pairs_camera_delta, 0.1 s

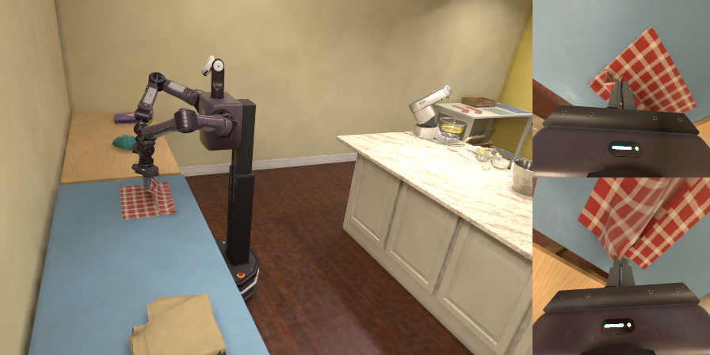R -714 -86 2144, -8 90 42, -42 35 -84, 3. L -602 49 1879, -9 90 42, -91 -25 34, 2. Base. Camera 1846, 8 -90 -42

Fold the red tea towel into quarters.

R: position x=-24 y=+23 z=+1 rotation rx=+0.2 ry=-0.2 rz=+0.2 grip=+2 | L: position x=-24 y=+24 z=-1 rotation rx=-0.3 ry=+0.0 rz=+0.1 grip=-2 | base forward=+0 left=+0 turn_left=+0.0
